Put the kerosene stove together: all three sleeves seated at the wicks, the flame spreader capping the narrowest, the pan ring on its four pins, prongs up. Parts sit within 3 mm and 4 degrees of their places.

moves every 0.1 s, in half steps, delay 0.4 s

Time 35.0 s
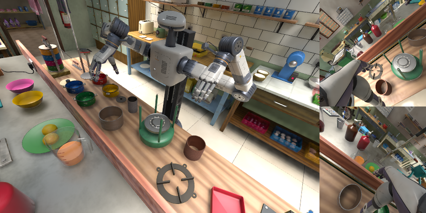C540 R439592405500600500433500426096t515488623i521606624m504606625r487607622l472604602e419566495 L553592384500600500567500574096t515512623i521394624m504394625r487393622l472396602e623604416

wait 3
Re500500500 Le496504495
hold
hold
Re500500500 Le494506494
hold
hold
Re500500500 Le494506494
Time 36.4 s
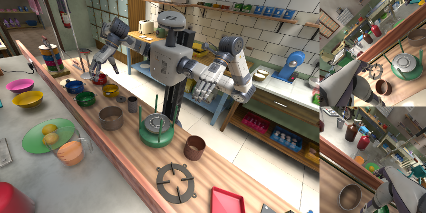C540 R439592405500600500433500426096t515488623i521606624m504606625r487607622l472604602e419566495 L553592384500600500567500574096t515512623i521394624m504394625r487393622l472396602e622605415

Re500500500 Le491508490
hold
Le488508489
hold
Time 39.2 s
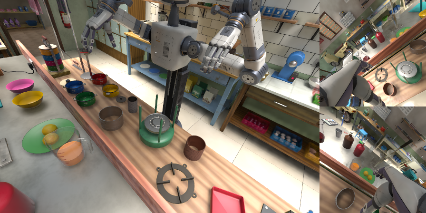C540 R439557405500600500433500426096t515488623i521606624m504606625r487607622l472604602e420533495 L553557384500600500567500574096t515512623i521394624m504394625r487393622l472396602e619574412

hold
hold
hold
hold
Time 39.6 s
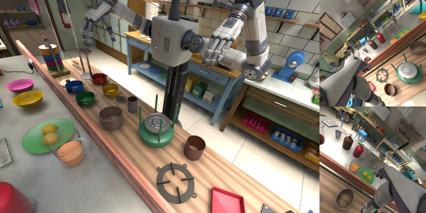C540 R440552405500600500433500426096t515488623i521606624m504606625r487607622l472604602e419526495 L553552384500600500567500574096t515512623i521394624m504394625r487393622l472396602e619568412

B500502501
B500511507
B500526518
B501540528
B501547532
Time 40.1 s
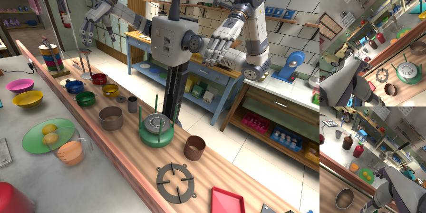C540 R439552405500600500433500426096t515488623i521606624m504606625r487607622l472604602e420526495 L553552384500600500567500574096t515512623i521394624m504394625r487393622l472396602e619568412

B502543528
B502529519
hold
hold
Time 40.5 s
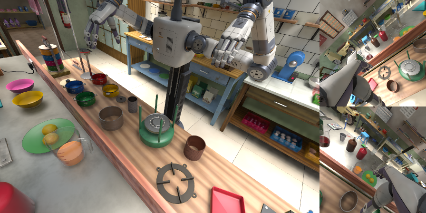C540 R454552393501600500437500422096t515488623i521606624m504606625r487607622l472604602e432526478 L569551379500600500563500578096t515512623i521394624m504394625r487393622l472396602e637568409

hold
hold
hold
hold
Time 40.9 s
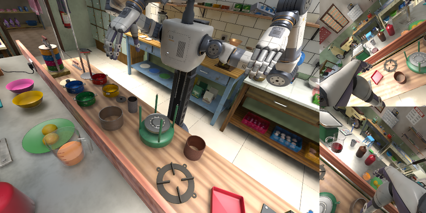C540 R470552380499600501441500419096t515488623i521606624m504606625r487607622l472604602e439526469 L585552371499600501559500581096t515512623i521394624m504394625r487393622l472396602e646568407

hold
hold
hold
hold
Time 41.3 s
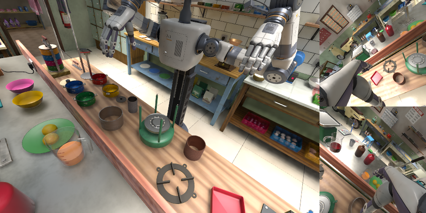C540 R467552382500600500441500419096t515488623i521606624m504606625r487607622l472604602e438526470 L583551373500600500559500581096t515512623i521394624m504394625r487393622l472396602e646568407

hold
hold
Lr500504501
Li501500500m501500500r500524499l501512505
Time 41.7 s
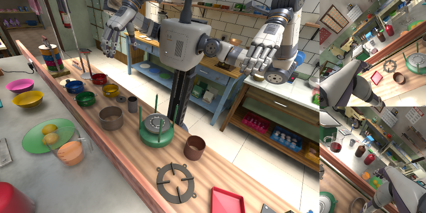C540 R467552382500600500441500419096t515488623i521606624m504606625r487607622l472604602e439526470 L583551373500600500559500581096t515512623i521394624m504394625r487393622l472396602e646568407

Li502500500m502500500r501558481l504543504
Lr502560455l507563481
Li502500500r503540449l506551456
Ll503524456
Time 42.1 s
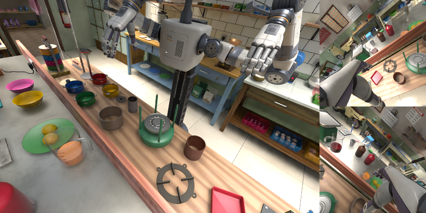C540 R468552382500600500441500419096t515488623i521606624m504606625r487607622l472604602e439526470 L583552373500600500559500581096t515512623i521394624m504394625r487395622l472396602e646568407

Ll500502474
Ll500500494
R496500503t500508501i500493501m500492500r500492500l500494503 Lr500499496l501499497
R491500514t500512501i500488501m500488500r500488500l500491505 Lr500499497
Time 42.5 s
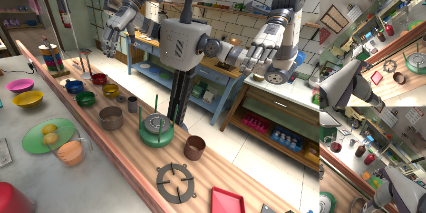C540 R468552382500600500441500419096t515488623i521606624m504606625r487607622l472604602e439526470 L583552373500600500559500581096t515512623i523395624m506394625r489459582l478459587e646568407

R484500522t500512501i500486501m500488500r500488500 Lr500500498l501500498
R487500517t500512500i500488500m500488500r500488500l501494503 Lr500500499l500500499
Rt500512500i500489500m500488500r500488500l501492503
R500500500t500513500i500489500m500488500r500488500l501490502
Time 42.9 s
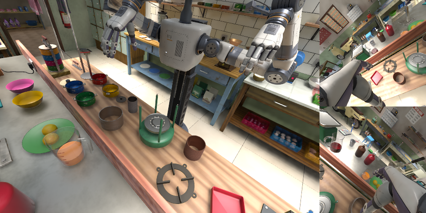C540 R468552382500600500441500419096t515489624i521604625m504605625r488605622l472603603e438526470 L583552373500600500559500581096t515512623i524395624m506394625r490461569l479462562e646568407

Rt500512500i500489500m500488500r500488500l500490501
Rt500511500i500488500m500488500r500488500l500488500
R500502502t500510500i500488500m500488500r500488500l499488500
R504506501499500494500t500509500i500489500m500488500r500488500l500488500
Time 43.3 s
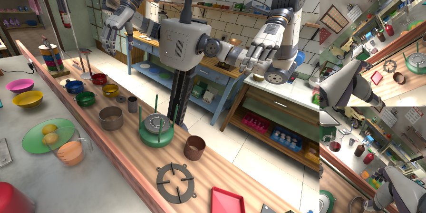C540 R465552385500600500441500419063t515508624i521585626m504586625r488586622l473591608e436526473 L583551373500600500559500581096t515512623i524395624m506394625r490460566l479461560e646568407

R512516500499500484500t500509500i500494500m500495500r500495500l500493500
R523528495498502472500t500503500i500496500m500495500r500496500l500495500e486516503
R532540495500504461500t500503500m500498500l500496500e482522504
R540544498500506449500t500502499i500497499l500497500e475528507
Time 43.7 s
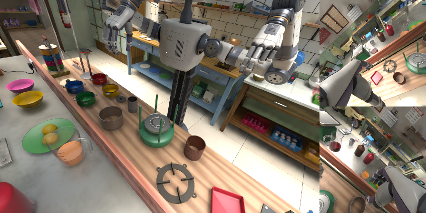C540 R466552385500600500441500419036t515521624i521571626m504572625r488572622l472576609e435526473 L583552373500600500559500581096t515512623i524395624m506394625r490460566l479461560e646568407

R551546502501510436500t501510498i500494499m500497499e468542511
R560542504503514424500t500501500i500501500m500499500e464548514
R565538507506520413500m500501500e461558516
R565526509513526403500i500503500m500501500e459562521
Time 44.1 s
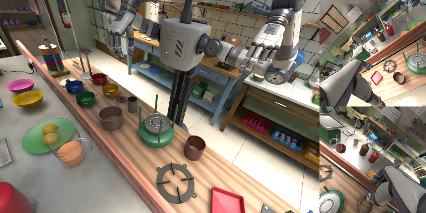C540 R471558384520598499441511420024t515526625i521565626m504566625r488566622l472569609e432530473 L583552373500600500559500581096t515512623i524395624m506394625r490460566l479461560e646568407

R562514512521534394500i500501500e458566525
R551498510527540384500e457574529
R534484507536546376500e458580533
R511474502546552370500e460584541
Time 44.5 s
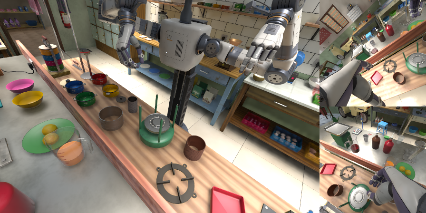C540 R483564385559580497445538426020t515530624i521564625m504565625r488566622l472568609e427537475 L583552373500600500559500581096t515512623i524395624m506394625r490460566l479461560e646568407

R483472495558554367500e462584551
R452478487568558363500e465586556
R425492481573556362500e469582559
R400516480579556361500e475584565
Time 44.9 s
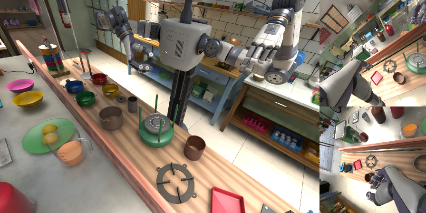C540 R495561386598512481480585451022t515528624i521565625m504565625r488566622l472568609e417555482 L583552373500600500559500581096t515512623i524395624m506394625r490460566l479461560e646568407

R380548482584556362500e479578568
R371578488586554364500e484574571
R369608501586554366500
R377634515587552368500
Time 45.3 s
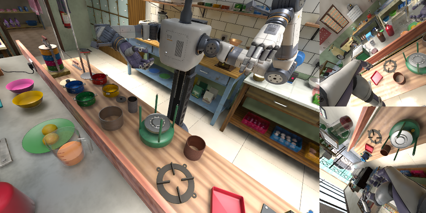C540 R487555383570456444542589483022t515528624i521565625m504565625r488566622l472568609e412566490 L583552373500600500559500581096t515512623i524395624m506394625r490460566l479461560e646568407

R392650533585550376500
R410662549581550381500
R430668566577550390500
R451662578573550399500
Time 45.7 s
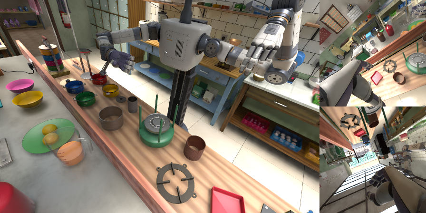C540 R457573379492476403598516488022t515528624i521565625m504565625r488566622l472568609e409583507 L583552373500600500559500581096t515512623i524395624m506394625r490460566l479461560e646568407

R469652586569546408500
R486634589563544420500e505522554
R498620590557540431500e506520550
R505596583549534443500e507516542
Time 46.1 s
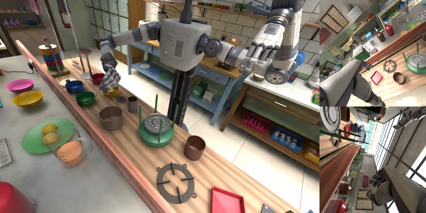C540 R439607390469545416577460450022t515528624i521565625m504565625r488566622l472568609e408590520 L583552373500600500559500581096t515512623i524395624m506394625r490460566l479461560e646568407

R507578574543530452500e505508532
R511558561535524462500
R510542547525518474500
R507526531515510485500
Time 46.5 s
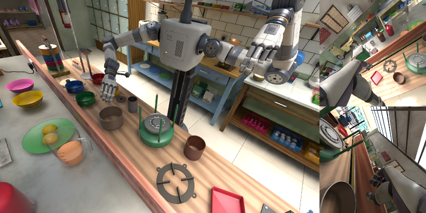C540 R437634408485586451534458416022t515528624i521565625m504565625r488566622l472568609e409594530 L583552373500600500559500581096t515512623i524395624m506394625r490460566l479461560e646568407

R505512513509504492500
R501504504504502497500
hold
hold
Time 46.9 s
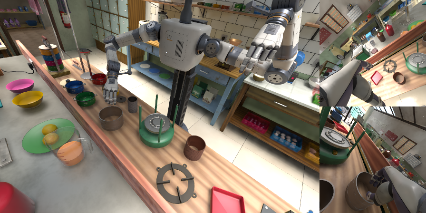C540 R439645420501596472512472405022t515528624i521565625m504565625r488566622l472568609e410594535 L583552373500600500559500581096t515512623i524395624m506394625r490460566l479461560e646568407

hold
R500510500
R502520498
R502534498
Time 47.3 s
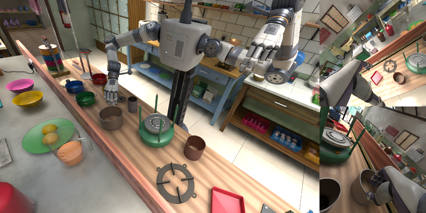C540 R440646421503597474510474404022t515528624i521565625m504565625r488566622l472568609e410594535 L583552373500600500559500581096t515512623i524395624m506394625r490460566l479461560e646568407

R502538498
R500542500
R500540500t500505500i500495500m500496500r500495500l500495500
R498538502
R500528500t500505500i500495500m500496500r500494500l500495500
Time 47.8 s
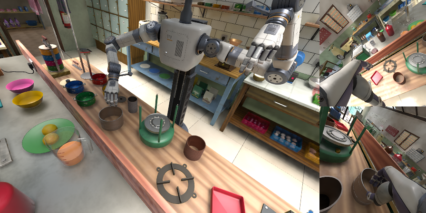C540 R440649421503597474510474404022t515528624i521565625m504565625r488566622l472568609e411596534 L583552373500600500559500581096t515512623i524395624m506394625r490460566l479461560e646568407

R500518500t500505500i500495500m500495500r500495500l500496500
Rt500504499i500498499m500499500l500497500
Rt501517494i500491497m500496498
Rt500504499i500497500m500499500r500495500l500495500
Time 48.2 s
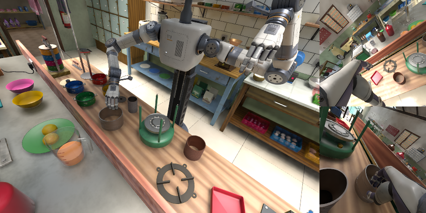C540 R440658421503597474510474404014t515532624i521561625m504562625r488562622l472564609e412600534 L583552373500600500559500581096t515512623i524395624m506394625r490460566l479461560e646568407

Rt502515494i499491497m500495498l500495500
Rt504527486i499482492m500492497
Rt506538476i499477488m501490495l501497499
Rt505535478l501497499
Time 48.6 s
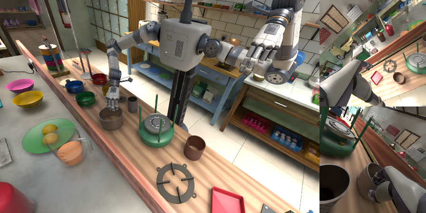C540 R440659421503597474510474404002t516540623i521557624m504558624r488558622l472560609e413601534 L583552373500600500559500581096t515512623i524395624m506394625r490460566l479461560e646568407

Rt503535479i497476488r500499500
Rt503533480i499474487m500493497
Rt503533480r500498500
Ri499473486
